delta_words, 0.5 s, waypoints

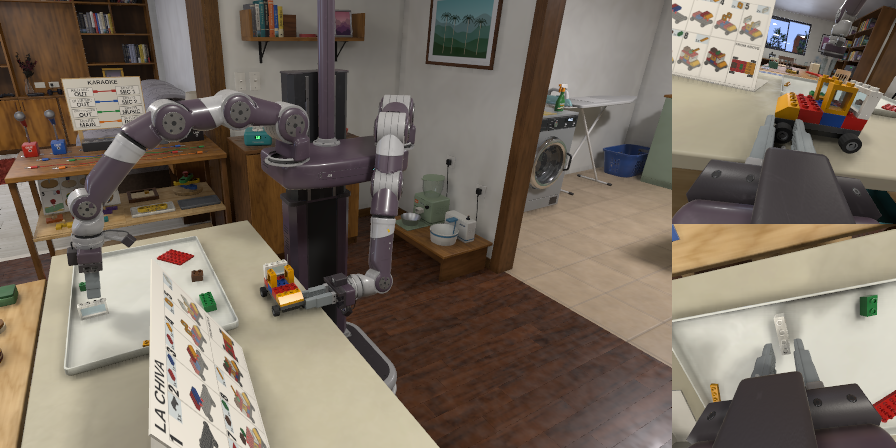R -597 584 900, -10 99 -5, -47 0 88, 29. L -73 639 943, -89 -1 -46, -46 1 89, 27. Base. Camera 662, 0 41 91, 100 -1 0

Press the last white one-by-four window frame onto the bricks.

R left 10 down 5 near 7 tipnear 1 tipleft 2 L down 1 tipaway 0 close 27 B500500500
